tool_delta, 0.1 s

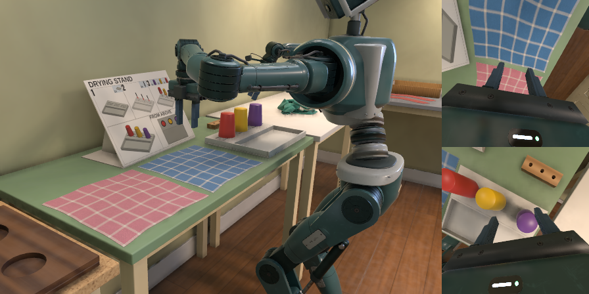R 145 270 1550, -39 92 -3, -11 -1 99, 76. L -93 271 1057, -1 100 1, 83 1 -56, 46. Base. Camera 436, 1 31 95, 100 -3 0

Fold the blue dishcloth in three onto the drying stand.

R526455488504492482500 L500500500 B500500500
